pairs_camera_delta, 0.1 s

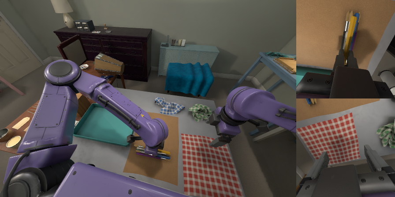R 277 148 430, 0 66 75, 23 -73 64, 94. L 19 246 482, 0 66 75, -21 73 -65, 12. Base. Camera 592, 0 -66 -75

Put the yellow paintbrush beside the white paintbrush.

R: position x=+0 y=+0 z=+0 | L: position x=+2 y=+11 z=+10 rotation rx=+0.0 ry=+0.2 rz=-0.2 grip=-3 | base forward=+0 left=+0 turn_left=+0.0
